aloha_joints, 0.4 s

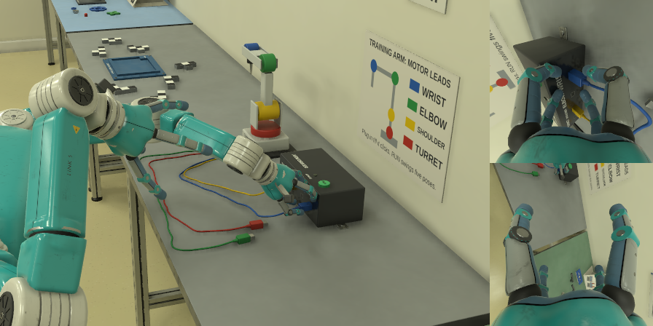R joints 84 84 -8 118 106 -92 107, 377 -263 397, 69 44 -58, 66 -71 25, 126, tips 0 -73 123, 72 0 123, 0 72 123, -72 0 123. L joints 89 34 -74 71 -136 75 -65, 707 164 62, 71 22 -67, -35 -72 -60, 46, tips 0 31 123, 28 0 123, 0 -28 123, -30 0 123. Torso joints 335. Base. Camera 314 -1293 848, 16 89 -42, 99 -17 1
[1.553, 0.590, -1.293, 1.236, -2.378, 1.311, -1.132, 0.36, 0.000, 0.031, 0.123, 0.028, 0.000, 0.123, 0.000, -0.028, 0.123, -0.030, 0.000, 0.123, 1.460, 1.469, -0.139, 2.064, 1.848, -1.603, 1.863, 1.00, 0.000, -0.073, 0.123, 0.072, 0.000, 0.123, 0.000, 0.072, 0.123, -0.072, 0.000, 0.123, 0.335, 0.000, 0.000, 0.000]

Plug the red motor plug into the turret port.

[1.566, 0.724, -1.225, 1.563, -2.251, 1.484, -1.038, 0.37, 0.000, 0.030, 0.123, 0.031, 0.000, 0.124, 0.000, -0.030, 0.124, -0.029, 0.000, 0.123, 1.460, 1.469, -0.139, 2.064, 1.848, -1.603, 1.863, 1.00, 0.000, -0.073, 0.123, 0.072, 0.000, 0.123, 0.000, 0.072, 0.123, -0.072, 0.000, 0.123, 0.335, 0.000, 0.000, 0.000]
